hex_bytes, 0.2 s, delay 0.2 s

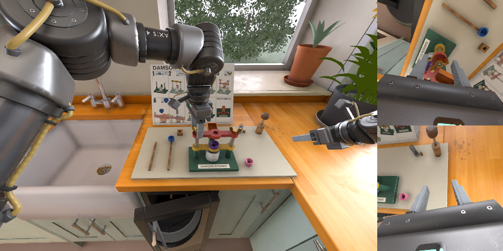R 429 351 377, -15 74 65, 97 -1 23, 52. L 30 324 389, 0 100 0, -29 0 96, 53. Base. Camera 511, 0 62 79, 100 0 0

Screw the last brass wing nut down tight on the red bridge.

8008008008008008008667FB8028027FD7FF5ABAC9800800800
